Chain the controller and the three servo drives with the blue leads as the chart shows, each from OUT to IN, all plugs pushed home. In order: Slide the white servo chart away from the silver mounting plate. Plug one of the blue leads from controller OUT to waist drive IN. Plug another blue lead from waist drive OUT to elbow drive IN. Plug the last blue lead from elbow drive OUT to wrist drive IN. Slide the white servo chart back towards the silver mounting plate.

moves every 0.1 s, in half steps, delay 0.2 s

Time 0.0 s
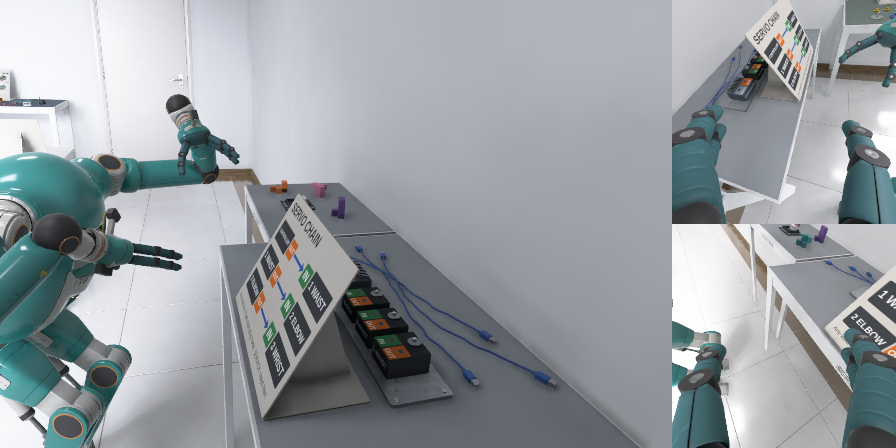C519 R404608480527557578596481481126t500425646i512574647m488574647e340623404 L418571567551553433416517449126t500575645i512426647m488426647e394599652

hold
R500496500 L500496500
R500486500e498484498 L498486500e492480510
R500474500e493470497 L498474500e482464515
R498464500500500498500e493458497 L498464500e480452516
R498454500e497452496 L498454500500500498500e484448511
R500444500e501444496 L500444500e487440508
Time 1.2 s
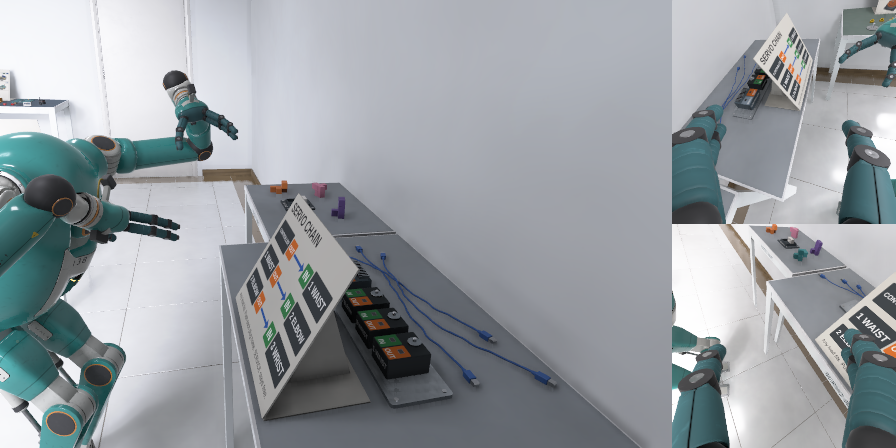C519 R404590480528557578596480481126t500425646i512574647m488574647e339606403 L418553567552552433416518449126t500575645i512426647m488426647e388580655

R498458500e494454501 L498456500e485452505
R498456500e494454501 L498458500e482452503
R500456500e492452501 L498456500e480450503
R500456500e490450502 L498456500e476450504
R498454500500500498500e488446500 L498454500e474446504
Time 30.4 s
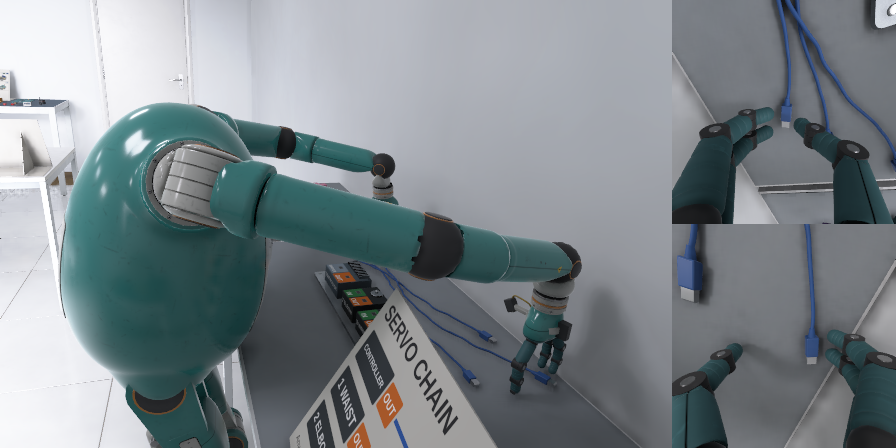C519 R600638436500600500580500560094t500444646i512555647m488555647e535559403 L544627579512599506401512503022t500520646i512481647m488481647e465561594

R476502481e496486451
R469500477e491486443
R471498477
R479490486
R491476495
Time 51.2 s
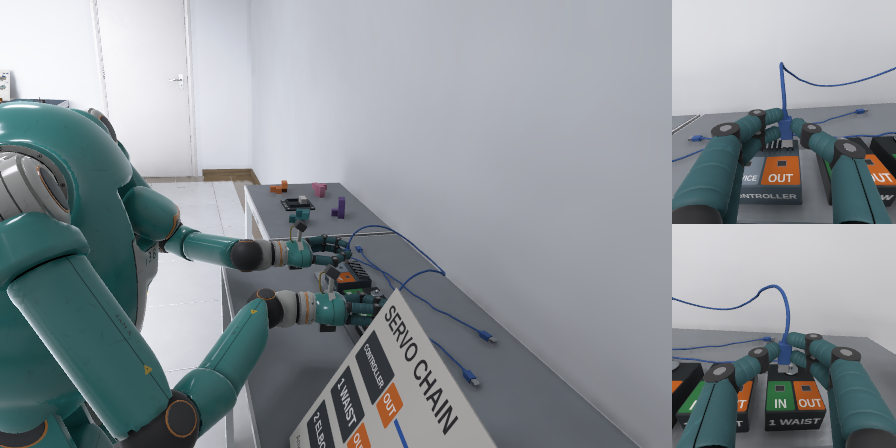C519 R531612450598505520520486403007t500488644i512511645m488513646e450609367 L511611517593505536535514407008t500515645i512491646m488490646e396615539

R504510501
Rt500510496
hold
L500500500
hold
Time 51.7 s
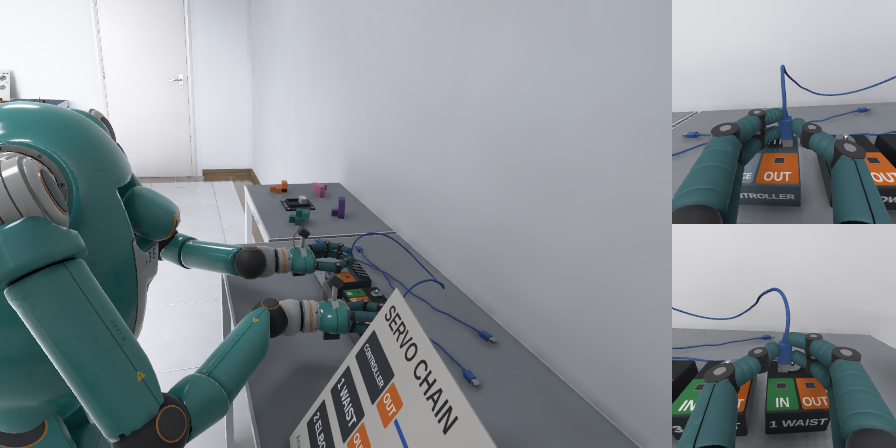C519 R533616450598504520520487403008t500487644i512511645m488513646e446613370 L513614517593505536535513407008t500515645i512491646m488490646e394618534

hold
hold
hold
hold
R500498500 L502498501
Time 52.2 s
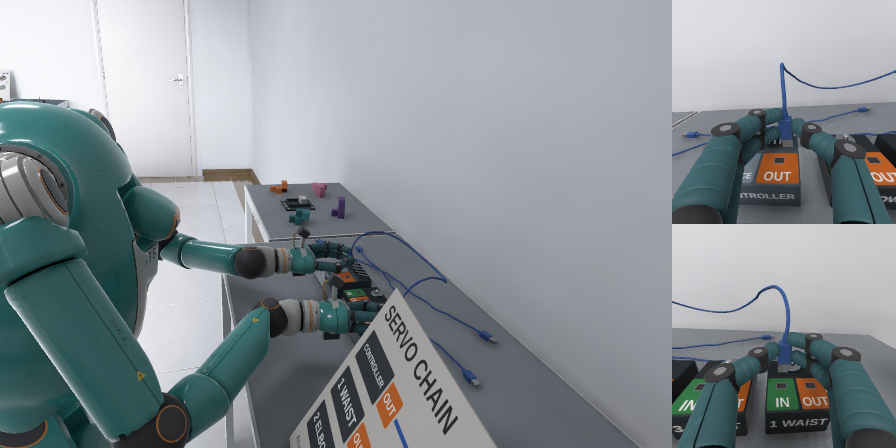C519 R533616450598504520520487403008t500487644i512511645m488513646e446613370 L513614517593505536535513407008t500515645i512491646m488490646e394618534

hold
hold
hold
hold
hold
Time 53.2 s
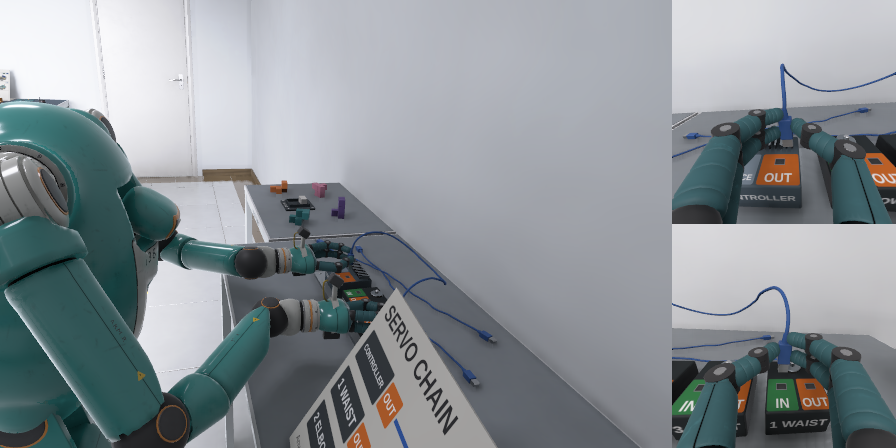C519 R533615450598504520520487403008t500487644i512511645m488513646e446613370 L513614517593504536536514408008t500515645i512491646m488490646e394618534

L501510513506498502500
L499508510
hold
hold
hold
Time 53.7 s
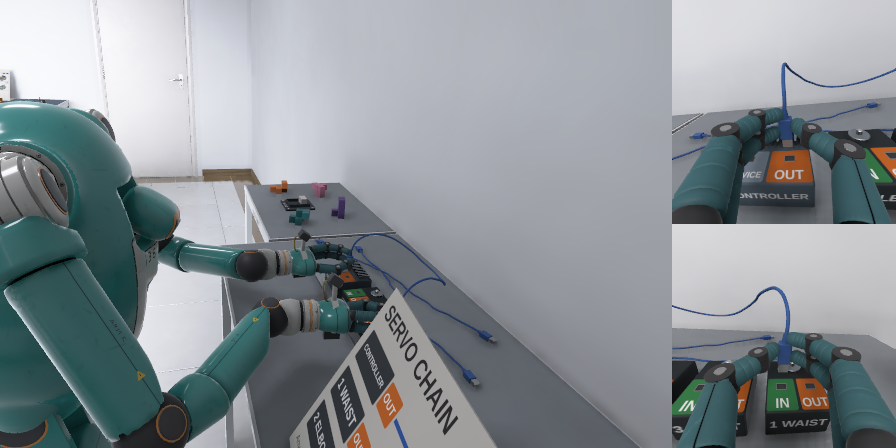C519 R533616450598504520520487403008t500487644i512511645m488513646e446613370 L513617521592504538537517409008t500515645i512491646m488490646e392620532

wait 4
R500502500 L500502500
R502506501e490508505 L500506500500502500500
R502510501498500499500e485512508 L500512500
R500512500e483514510 L500512500500504500500e490506493
R500512500e483512508 L500512500e487508488
R500512500498500499500e485512508 L498512499498502499500e487508486
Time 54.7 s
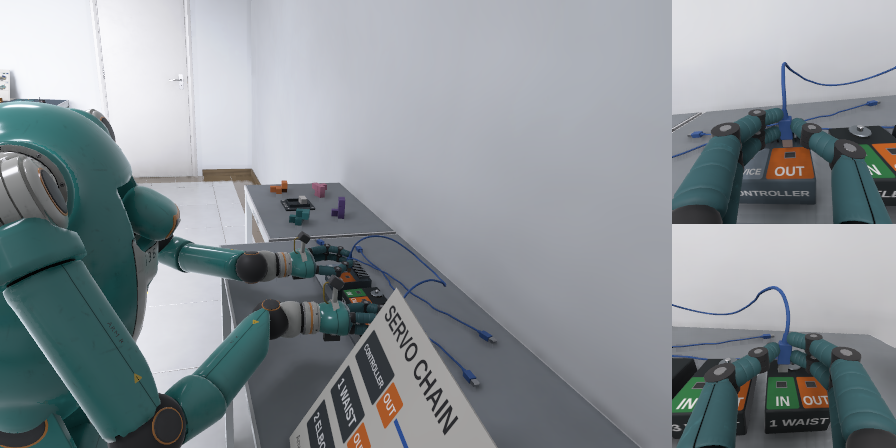C519 R533617450598504520520486403008t500487644i512511645m488513646e445614371 L513618521593504537536517408008t500515645i512491646m488490646e392620532

R502510501e485510508 L500510500498502499500e489508487
R502512501e483512510 L500510500e489508487
R500512500498500499500e483510510 L500510500500502500500e490508485
R500512500e485510510 L500512500e490508483
R500512500e485510510 L500512500e494506486
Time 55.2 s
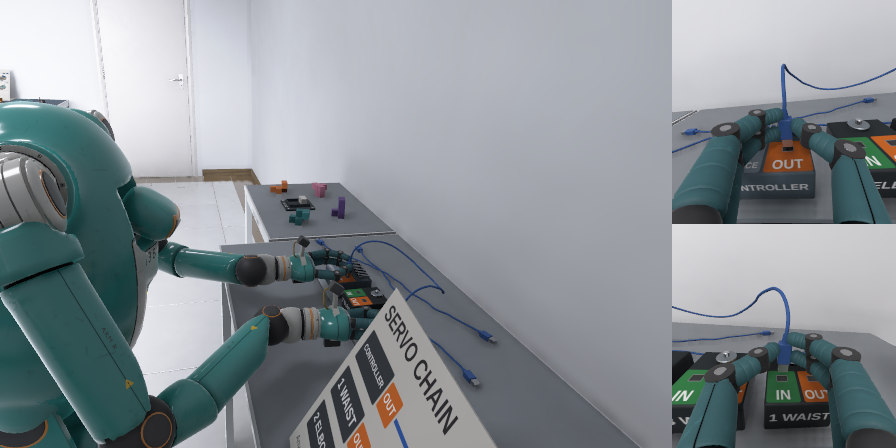C519 R533620450598504520520485403008t500487644i512511645m488513646e440617373 L513621520594504535534516407008t500515645i512491646m488490646e389622529

R500514500e485510510 L500514500e496504491
R502512501e485510510 L500516500t500486494i500510496m500512495
R502510501e485510510 Lt500484493i500512495m500514494
R502512501e483510510 L502514501t500482492i500513494m500515493
R502516501t500511495i500492497m500489496e483508510 L502510501
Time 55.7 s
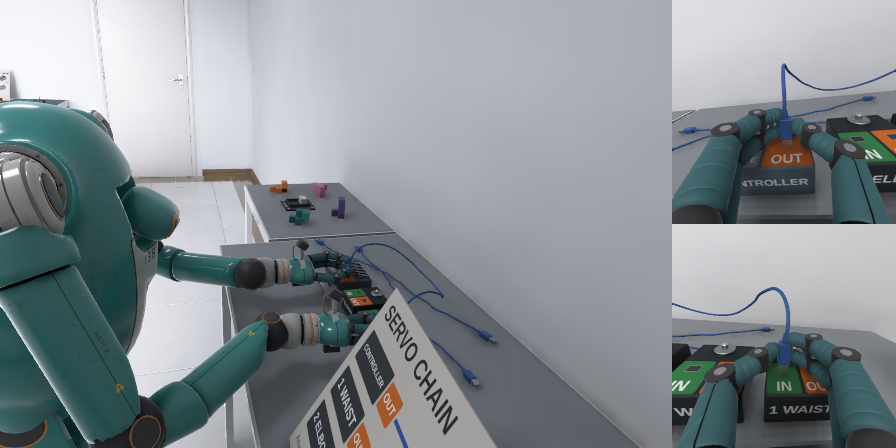C519 R533623450598504520520484403008t500487644i512511645m488513646e436620376 L512623520594504534533516407008t500515645i512491646m488490646e387623526

R502514499t500513494i500490496m500488495e487506509
Rt500515493i500489495m500487495
Ri500488495m500486495
Rt500515493
hold
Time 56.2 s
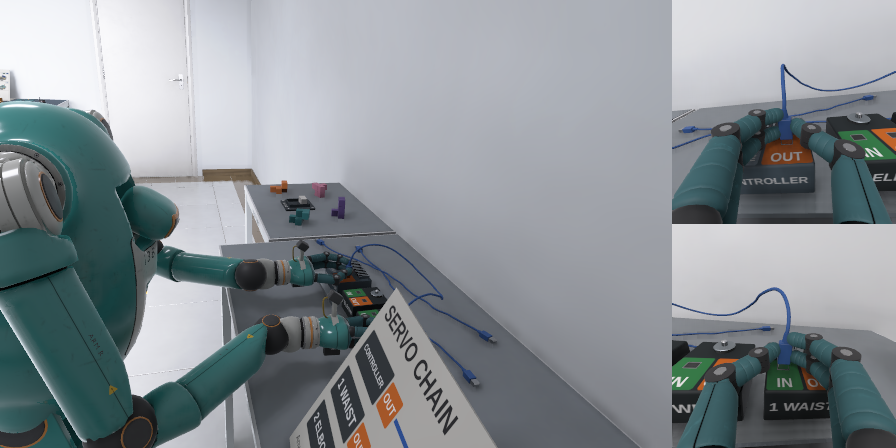C519 R533624450598504520520484403007t500488644i512511645m488513646e433622378 L512623520594503534533516407007t500515645i512491646m488490646e387623525

R502508501
hold
L501512502
L501518502e495506488
L502522501e493508481
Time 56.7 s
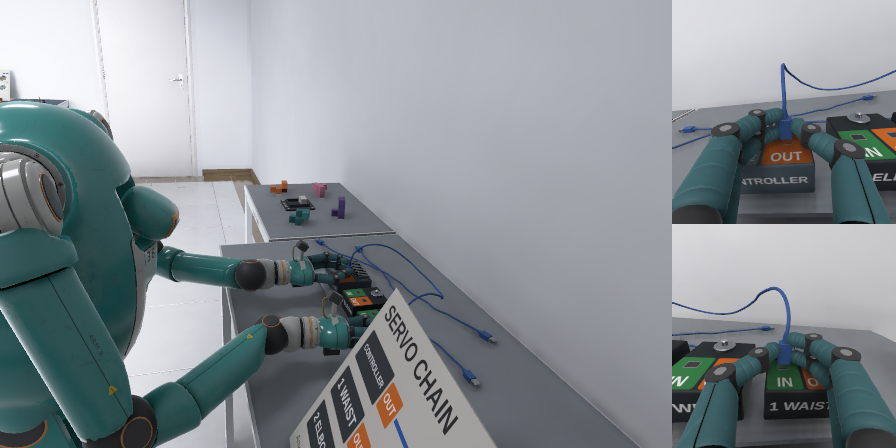C519 R533624450598504520520484403007t500488644i512511645m488513646e433622378 L512623520594503534533516407007t500515645i512491646m488490646e387623525

L502526501e492508479
L503528503e494504484
L503530503
L503524503
hold
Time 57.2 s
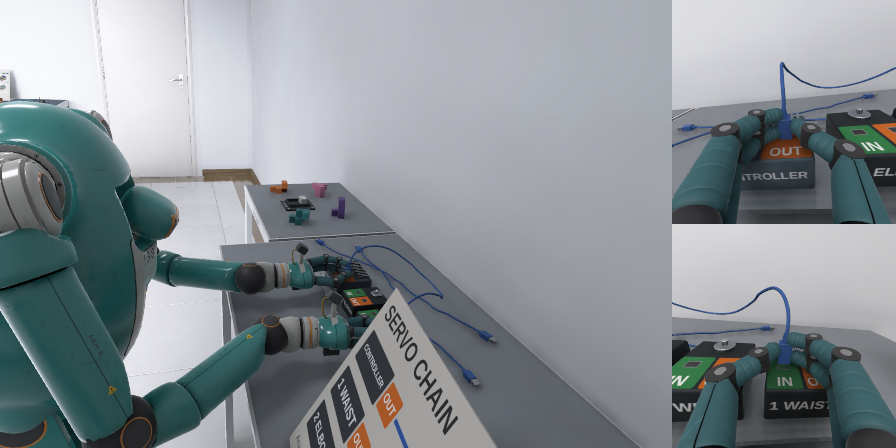C519 R533624450598504520520484403007t500488644i512511645m488513646e433622378 L512625520594503534533516407007t500515645i512491646m488490646e386624521

L503518503
L503508503
L503504503
hold
L504504501
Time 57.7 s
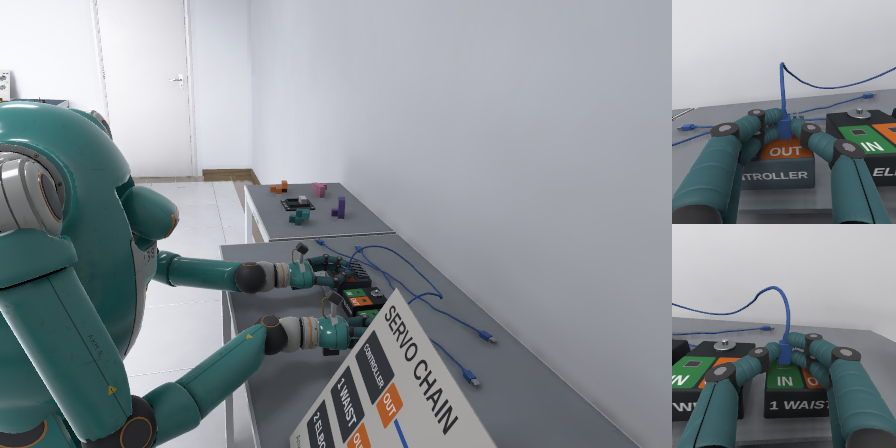C519 R533625450598503520520484403007t500488644i512511645m488513646e432622378 L512625520594503534533516407007t500514645i512491646m488490646e386624521

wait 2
R504514499
R502520499e487506509
R502524499e480510513
R502528499e482510513
R502532499e482508511
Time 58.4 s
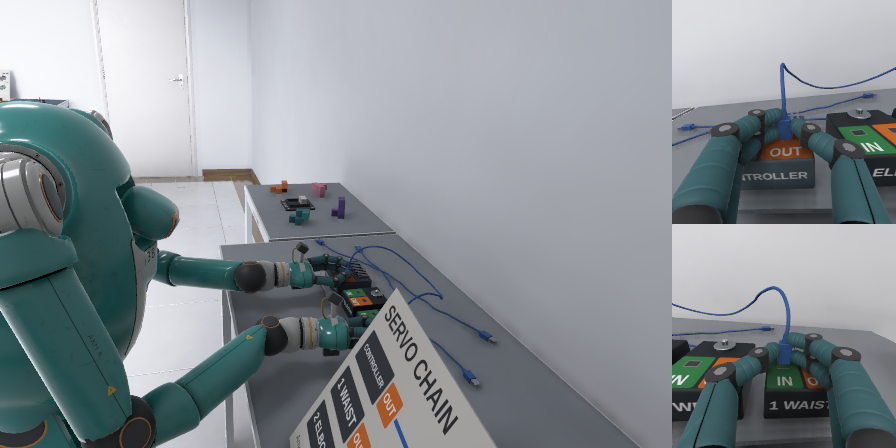C519 R533625450598503520520484403007t500488644i512511645m488513646e431622379 L512625520594504534533516407007t500514645i512491646m488490646e386624521

R502532499e485506510
R502526499e490504505
R502524499e495504503
R502514499e493504504
R502506499e490504505
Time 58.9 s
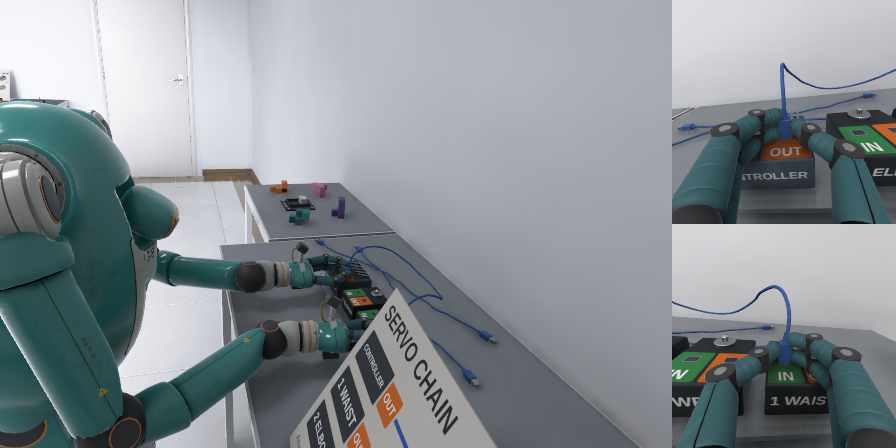C519 R532626450598502520520484403007t500488644i512511645m488513646e428624382 L512625520594504534533516407007t500514645i512491646m488490646e386624521

R504504499e494502505
hold
hold
R504504499t500515493 Lt500483492
R502502499t500510496i500493498m500490496 L503502503t500488495i500508497m500510496
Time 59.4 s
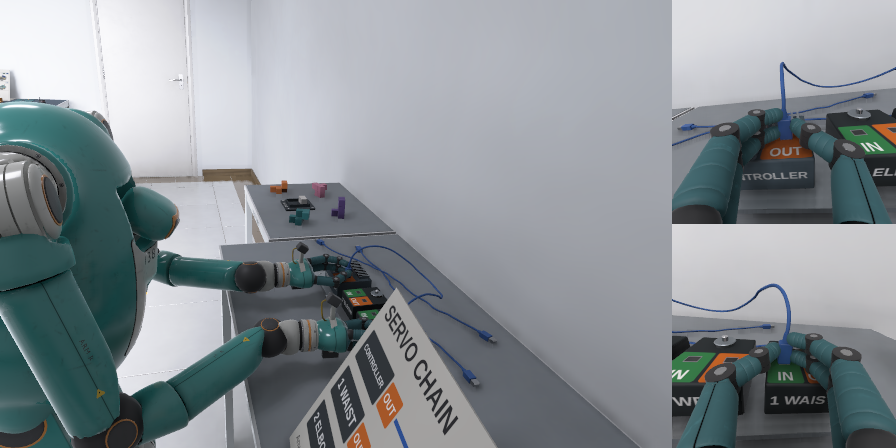C519 R532626450598504520520484403007t500488644i512511645m488513646e426625383 L512625520594504534533516407007t500514645i512491646m488490646e386625521

R501500498t500500499i500501500m500499498 L499502502t500498499i500498500m500499499
R497498497t500493501i500507501m500505500 L494500500t500505501i500491501m500492500
R485496494498500501500t500492501i500508501m500506500 L482496497t500505501i500490501m500491500
R474492490498498501500t500493502i500508502m500506501 L473492494503502503500t500505501i500490501
R467482486491494504500t500497501i500504501m500503501 L464482494507506510500i500496500
R466468482483490508500i500501500 L461468499510510517500t500501500i500499500m500499500e476488555
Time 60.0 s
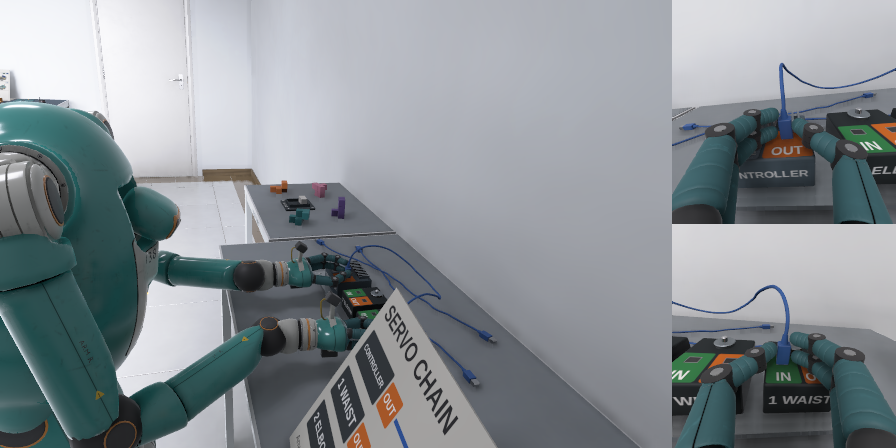C519 R531625450598504520520484403017t500482645i512516646m488516646e425625382 L511624520594504534533516407017t500518645i512484646m488484646e384625522

R471450479471482513500 L463450504516518525500i500501500e492470593
R477436479464476517500 L469440508522524533500e512450616
R481428480457472519500 L472434511526528539500e530428625
R485428481455470520500 L476434512528528541500e544410623
R493438481452470522500 L483442516530528542500
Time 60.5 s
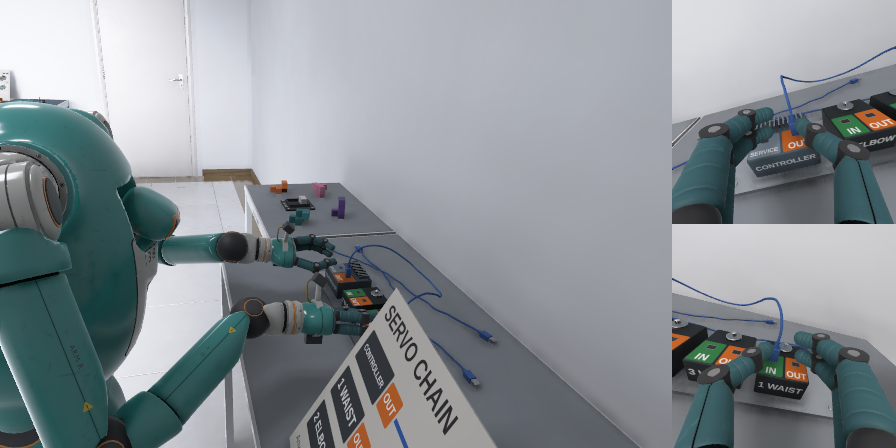C519 R523614445594517530534468411023t500479646i512519646m488520647e430620365 L501614520596518523517532407023t500521646i512481647m488481646e381619540

R504450480452470522500 L491454523529528544500
R516464482454470522500 L504468528527528543500
R526476482454470522500 L511478532527530543500
R532486482454472522500 L517486534527530543500
R532488484454472522500 L519488535527528543500
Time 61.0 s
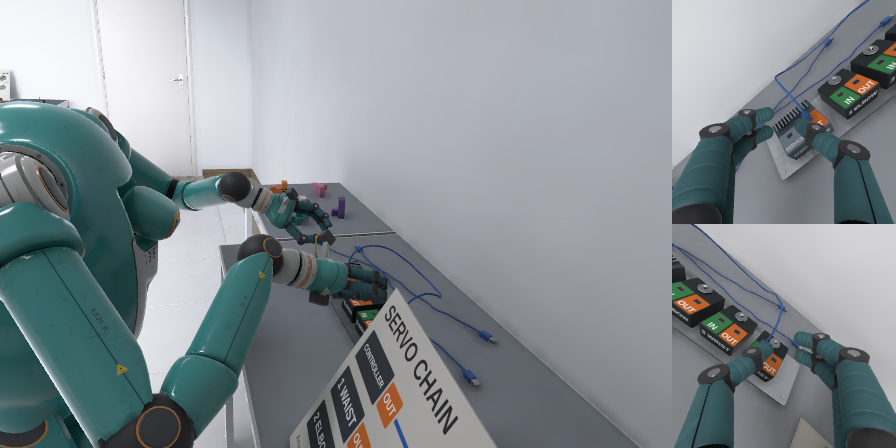C519 R522599440578549539562446444023t500479646i512519646m488519647e456594349 L498600524587549508477554419023t500521646i512481647m488481646e393593566

R532490484454470522500 L520490533527528543500
R534490485455470520500 L520492533528528541500
R534490485455470520500 L520492533528528541500
R533490487455470520500 L518490532526528541500
R530490490459474519500 L517490528524526538500
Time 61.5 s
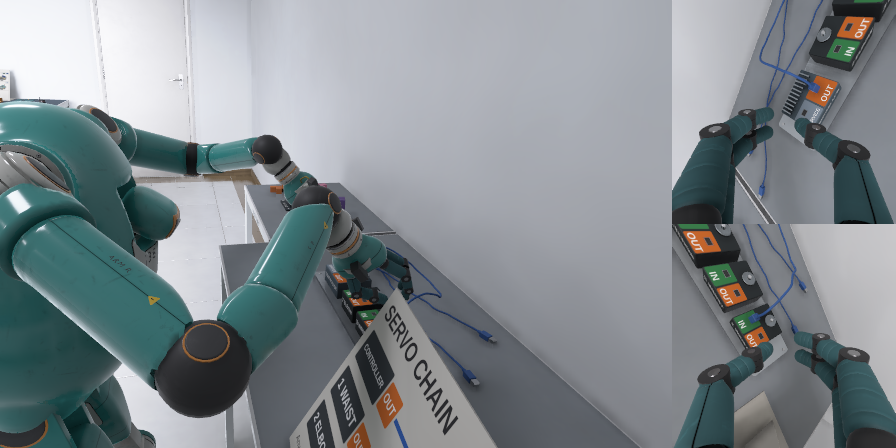C519 R530596435556577531582445487023t500479646i512519646m488519647e471571350 L502596532564577504437555445023t500521646i512481647m488481646e406571573

R526494491464478517500 L516494523522522533500
R517496492474484511500 L512496516516516523500
R510498495484490506500 L505496510511510513500
R505498497493496502500 L501498504505504506500
L501500502501500502500
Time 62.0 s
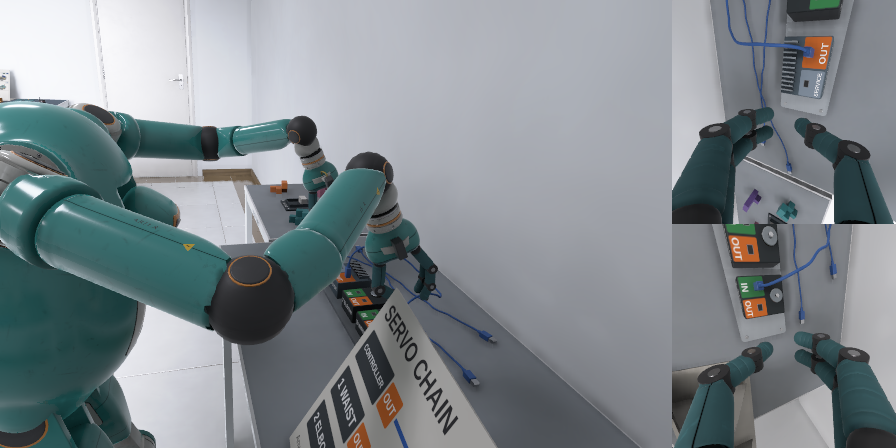C519 R537594432538592512589461523023t500479646i512519646m488519647e480559362 L506595539538592510413539472023t500521646i512481647m488481646e419559568

R500500500500500500500
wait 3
R500502500 L500502500
hold
L500502500
hold
